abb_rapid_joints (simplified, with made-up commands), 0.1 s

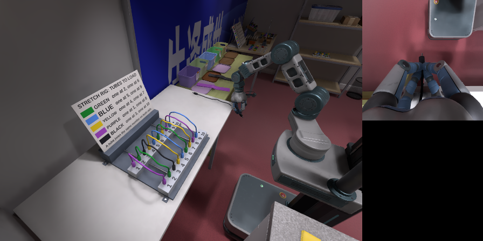R joints 75 -56 41 100 7 51 -69, 422 -298 788, -24 0 -97, 69 71 -17, 4, tips 0 -10 157, 10 0 158, 0 12 160, -14 0 160. Torso joints 559. Base. Camera 326 731 1515, 37 -66 -66, -87 -49 1
MoveAbsJ [74.5,-55.8,41.3,100.4,6.8,51.4,-68.6], v10, fine, tool0;
g_MoveTo 3.6;
Set_thumb [0.0,-10.5,157.4];
Set_index [10.0,0.0,158.2];
Set_middle [0.0,12.1,159.9];
Set_ring [-14.3,0.0,159.9];
Set_torso [559.0];
Set_base [0.0,0.0,0.0];

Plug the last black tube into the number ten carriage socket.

g_MoveTo 0.0;
Set_thumb [0.0,-6.5,155.6];
Set_index [0.7,0.0,153.1];
Set_middle [0.0,-0.1,153.3];
Set_ring [0.8,0.0,152.9];
Set_base [0.1,0.0,0.0];
